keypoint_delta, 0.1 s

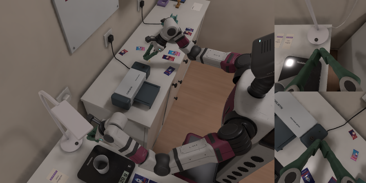R 53 753 843, -57 82 -9, -15 0 99, 0. L -214 846 401, -66 75 7, 10 0 100, 0. Camera 876, 0 78 62, 100 0 0

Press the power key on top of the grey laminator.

R498507496496498504497498504 L549490499506506496508506496
